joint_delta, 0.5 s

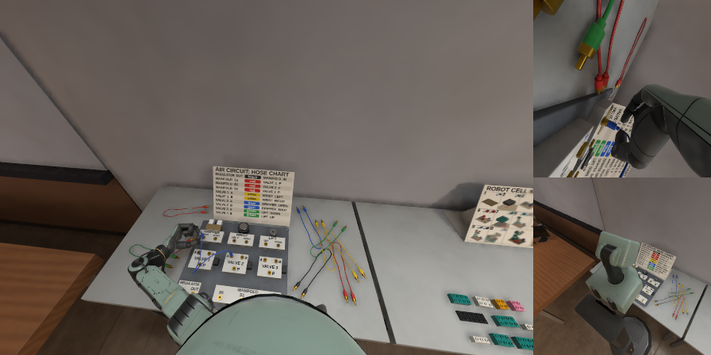R joints -61 29 48 -78 -84 20, 548 343 80, 42 -87 -25, 89 45 -5, 9, tips 22 36 129, 25 74 131, 8 54 77, -13 52 69. Torso joints 755. Base. Head 3 44. Camera 113 5 889, 72 4 -70, 5 -100 0

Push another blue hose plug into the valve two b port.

R513456753528450350502t500499500i499505500m499499512r500497511
